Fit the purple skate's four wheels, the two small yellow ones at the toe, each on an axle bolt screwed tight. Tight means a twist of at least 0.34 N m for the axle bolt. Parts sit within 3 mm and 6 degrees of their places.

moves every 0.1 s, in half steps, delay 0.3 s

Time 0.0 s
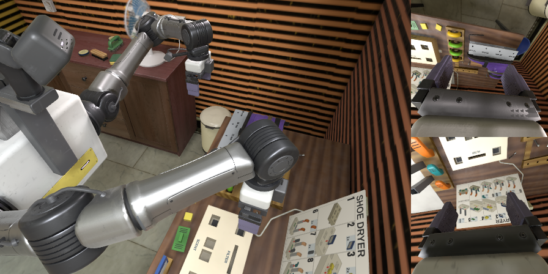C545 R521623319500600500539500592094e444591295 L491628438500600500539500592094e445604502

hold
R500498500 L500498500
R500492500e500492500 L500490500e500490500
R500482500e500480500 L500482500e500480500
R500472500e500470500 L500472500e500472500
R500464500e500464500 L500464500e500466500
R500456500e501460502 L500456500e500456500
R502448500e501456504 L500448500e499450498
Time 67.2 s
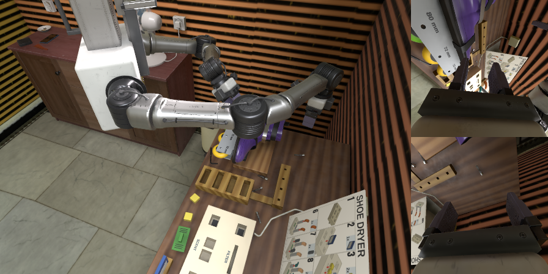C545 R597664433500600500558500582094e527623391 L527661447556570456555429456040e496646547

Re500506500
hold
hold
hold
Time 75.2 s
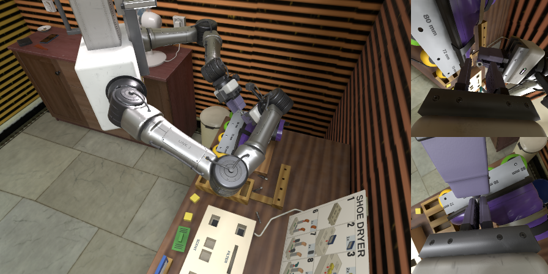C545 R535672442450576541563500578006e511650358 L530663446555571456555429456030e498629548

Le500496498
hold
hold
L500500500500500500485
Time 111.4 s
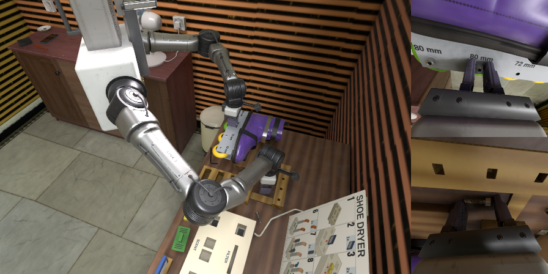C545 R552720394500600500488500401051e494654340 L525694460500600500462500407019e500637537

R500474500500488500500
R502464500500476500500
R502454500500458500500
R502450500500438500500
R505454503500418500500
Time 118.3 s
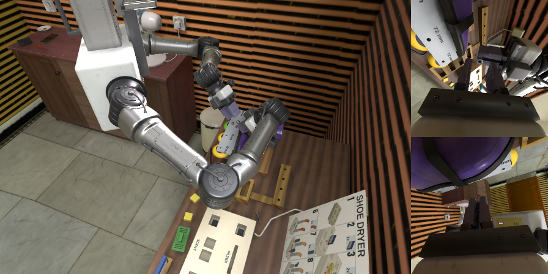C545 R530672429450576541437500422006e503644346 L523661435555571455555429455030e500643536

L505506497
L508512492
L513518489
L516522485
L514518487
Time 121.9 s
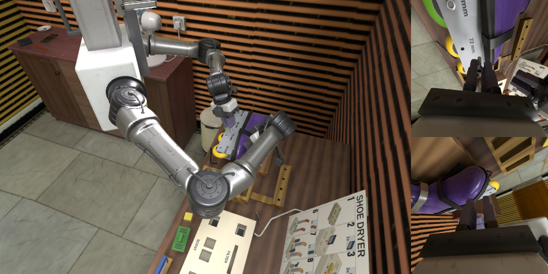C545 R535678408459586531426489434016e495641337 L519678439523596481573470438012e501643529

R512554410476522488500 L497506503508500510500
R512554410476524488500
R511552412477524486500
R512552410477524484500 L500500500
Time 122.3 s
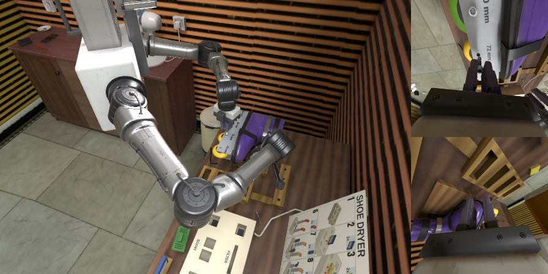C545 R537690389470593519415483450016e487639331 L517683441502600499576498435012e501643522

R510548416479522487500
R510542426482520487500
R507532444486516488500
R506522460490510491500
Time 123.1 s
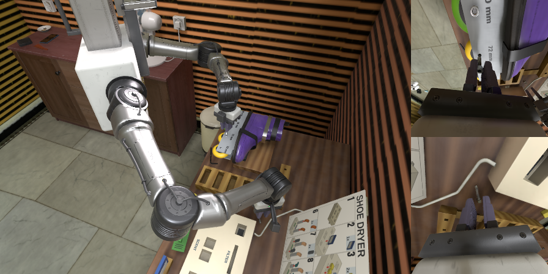C545 R541708358490599499402490480016e476638324 L516683442500600499576500435012e501643522

hold
L500504500
L500508500499498498500
L500510500497498495500
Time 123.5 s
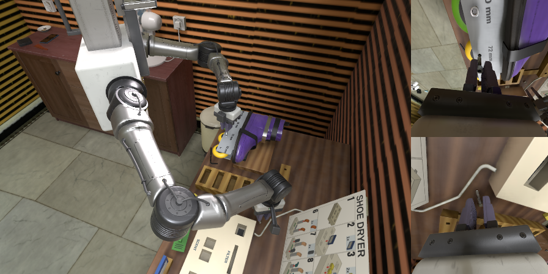C545 R542709357490599498402490482016e476638324 L516683442500600499576500435012e501643522

L500510500
L500512500
L500512500
L500512500
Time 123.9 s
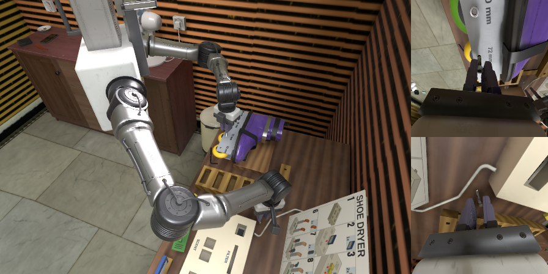C545 R542709357490599498402490481016e476638324 L516685442502600498576497435012e501644523

L500510500
L500510500
L500510500
L500512500
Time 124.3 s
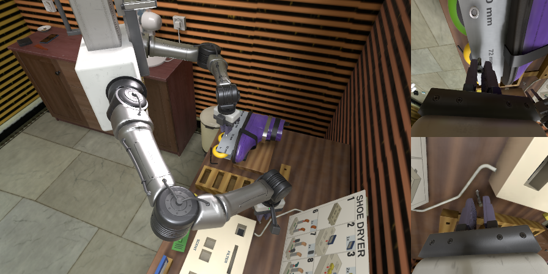C545 R542709357490599498402490481016e476638324 L516687442502600498576497435012e500645523

L500512500
L500512500
L500512500
L500512500
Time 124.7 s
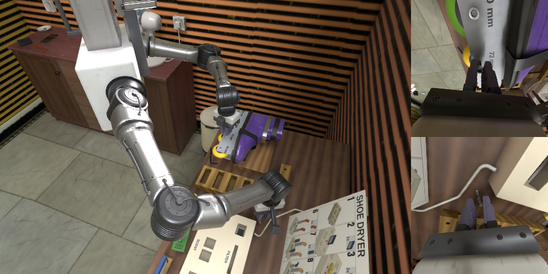C545 R542709357490599498402490481016e476638324 L516690442502600498576497435012e500646523

L500510500
L500510500
L500510500
L498508500
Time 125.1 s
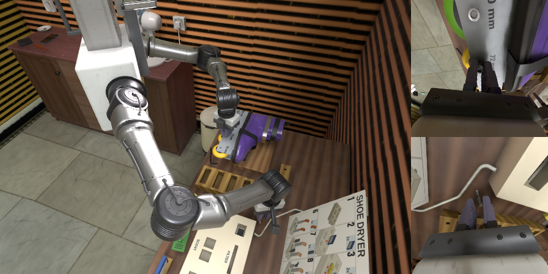C545 R542709357490599498402490481016e476638324 L516692442502600498576497435012e500648523

hold
hold
R498504500 L498506500503528503500
R498508500 L498504500505558505500
R498516500 L498504500503582503500
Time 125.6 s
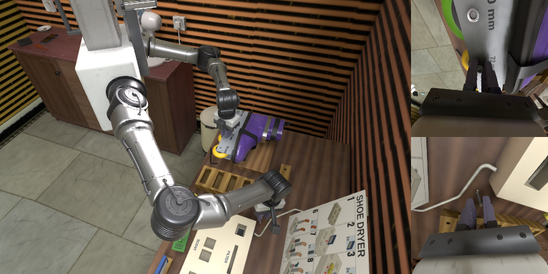C545 R542709357490599498402490481016e476638324 L517693442502600498576497435012e500648523

R500524500 L498506500502596500500
R500532500 L498506500502604500500
R498534500 L498506500500602500500
R498530500 L498506500500590500500
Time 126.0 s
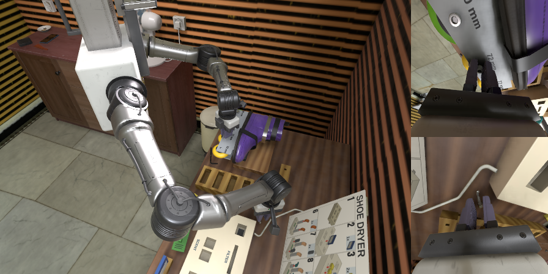C545 R542711357490599498402490481016e477638324 L517693442500600500549500413012e500647522

R498522500 L498504500500574500500
R498514500 L498504500500544500500
R498508500
hold
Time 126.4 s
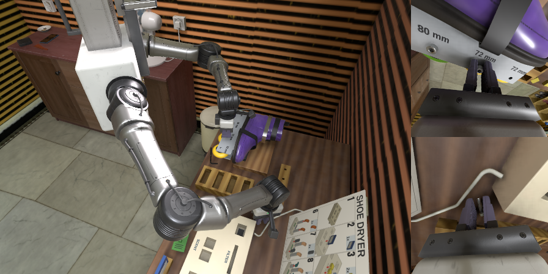C545 R542717357490599498402490481016e478641325 L517693442501600500481500402012e501644522

hold
hold
hold
hold
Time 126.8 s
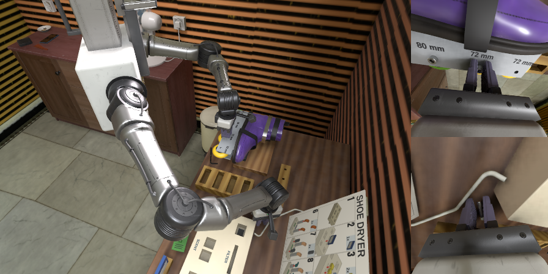C545 R542719357490599498402490481016e478641326 L517693442501600500463500407012e501643522

hold
R498500500
hold
hold
L498500500
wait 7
R498502500500500500484 L500500500500500500510
L500500500500500500507
hold
hold
hold
hold
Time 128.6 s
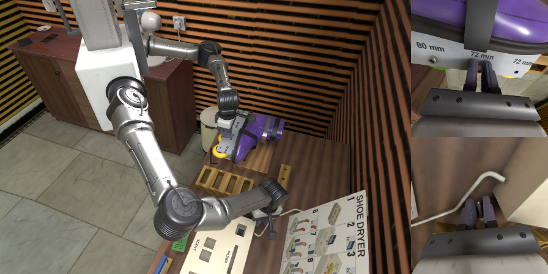C545 R541719357490599498402490481014e478641326 L517693442501600500463500407012e501643522

R500498500 L500500502
R500490500 L504502509
R501478502504498501500 L502504517
R503458511509490506500 L487504519
R508440527514484510500 L473504518502500500500
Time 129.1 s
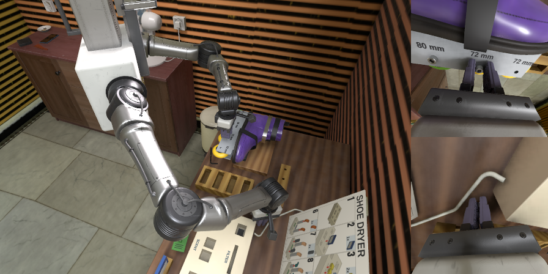C545 R541719357490599498402490481006e478641325 L516693442501600500463500407019e501643522

R513424548519476515500 L473502502
R515416563526472519500 L486502480
R523414576531468518500 L525500465
R527416583533468518500 L555500470
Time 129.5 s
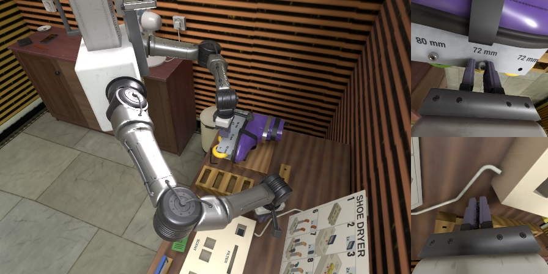C545 R542711359486599503404488475006e478639325 L514693444501600499463499407020e501644525

R530420588533468516500 L547498491
R530422588536470515500 L520498517
R529424592538470513500 L477500534
R527428593536472513500 L447500530
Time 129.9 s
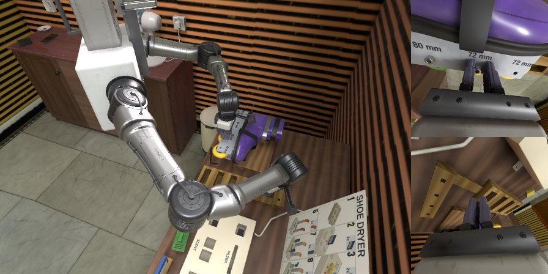C545 R546693375471594518414483451006e487640330 L518694440500600501463501407020e501643519

R525438584533476510500 L450500510
R520450569527482507500 L479500485
R514464543520488503500 L523500464
R509478523512492503500 L553500468
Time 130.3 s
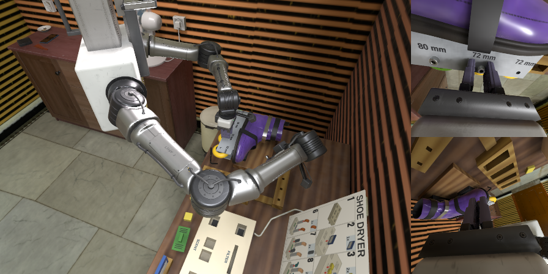C545 R552677392457584533429491431006e499642341 L515694443501600499463499407020e501644524

R504490507 L547500491
L520498517
L477498534
L445500530
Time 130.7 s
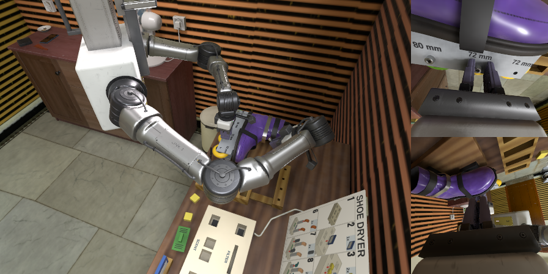C545 R556669404450576541437500423006e506643349 L518694440500600501463501407020e501644519

L452502511
R499500504 L479502485
L523500464
L553500468
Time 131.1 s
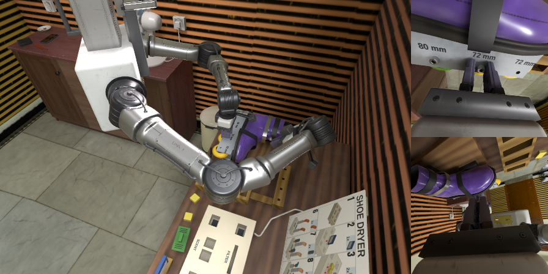C545 R556668403450576541437500423006e506643349 L515693443501600499463499407020e500644524

L547498491
L523498516498502500500e502492519
L479500534e501496537
L447500530e499502537
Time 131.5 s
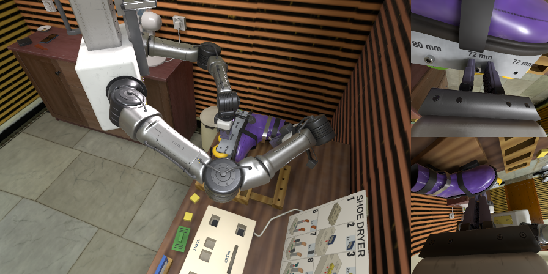C545 R556669404449576541437500422006e506642349 L517694440500600501463501407020e500644519

L448502512e499504512
L475502486
L521500466
L555498468
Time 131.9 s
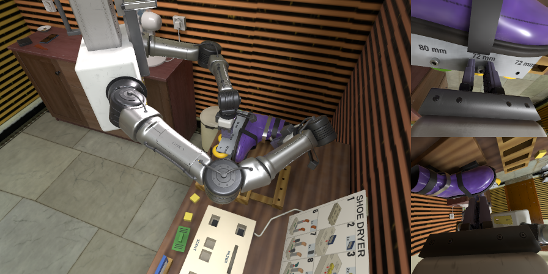C545 R556668403450576541437500423006e506642349 L516693443501600499462499407020e501644524

L552498488
L525498514
L477500536
L445500532
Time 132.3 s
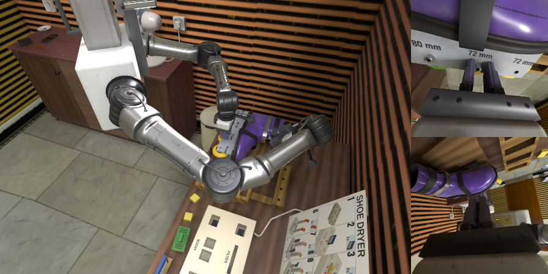C545 R556669404449576541437500422006e506642349 L517694440500600501463501407019e501643519

L450502510
L477502484
L523500466
L555500470
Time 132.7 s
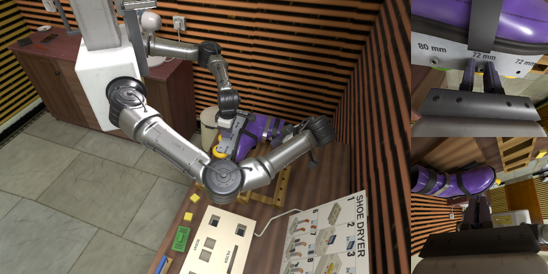C545 R556668403450576541437500423006e506642349 L515693443501600499462499407020e501644524

L552498490
L528498513
L495500528
L474500522
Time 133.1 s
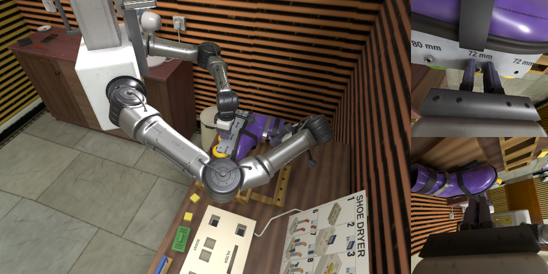C545 R556669404449576541437500422006e506642349 L517694440500600501463500407019e500644520

L477502511
L485502501
L491502496
hold
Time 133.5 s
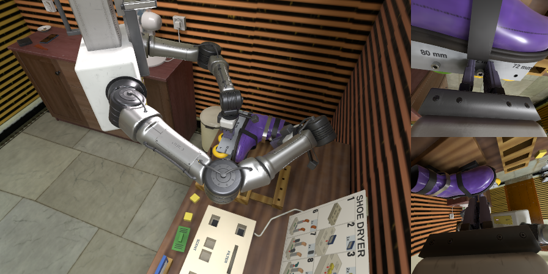C545 R556668403450576541437500423006e506642349 L518693442500600499462499407020e501644523

hold
hold
R490502506 L500492500500498500511
R479502509 L501482496497492497500
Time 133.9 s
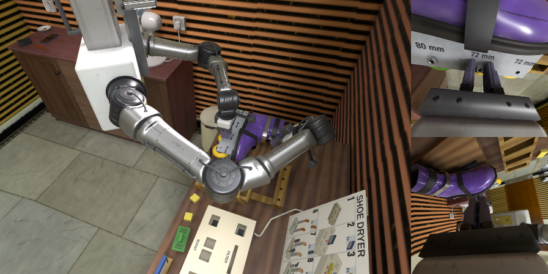C545 R556668404450576541437500422006e506642349 L516694442500600500462500407019e500644522

R461502515 L501468488492480490500
R445504522 L502458482485466484500
R432506527 L501448471474450479500e503482511
R425506529e469496466 L503442464464436477500e502488511
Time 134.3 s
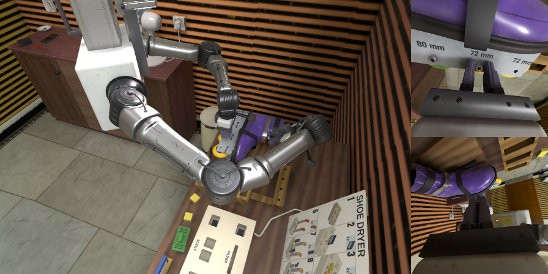C545 R554669405450576541437500423006e505643348 L516692441501600499465499406022e501644522

R425506531 L502438459456428477500e500502510
R429504528 L504438458449426479500
R439504524 L502440457444428484500
R450504521 L502442459441432488500
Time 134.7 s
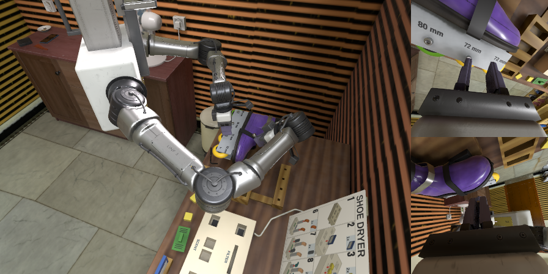C545 R541670410450576541437500423006e499643341 L517682436518597485497486401030e501641524

R466504514 L503448464444442493500
R479502509 L501458469451454496500
L501470480464468497500
L501480488476482498500
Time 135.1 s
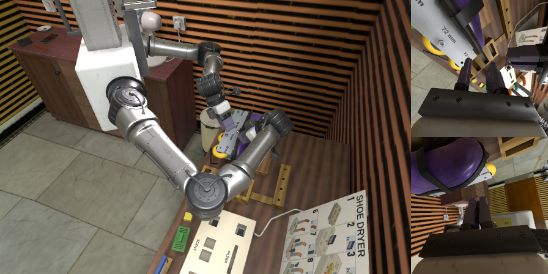C545 R527671415450576541437500423006e495642337 L517669427542584465540448424030e500645524

R500500500 L501490494488492499500
hold
hold
hold
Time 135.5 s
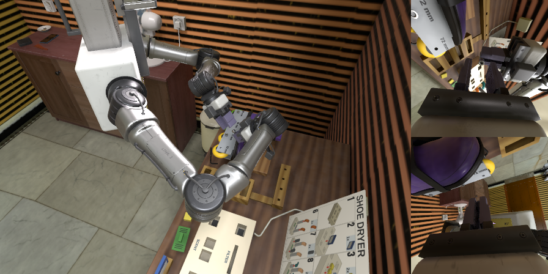C545 R525671416450576541437500423006e494643337 L518662422554571456554430454030e499651522

hold
hold
R502500500
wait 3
L505506497500500500492
L510512494
L513518489
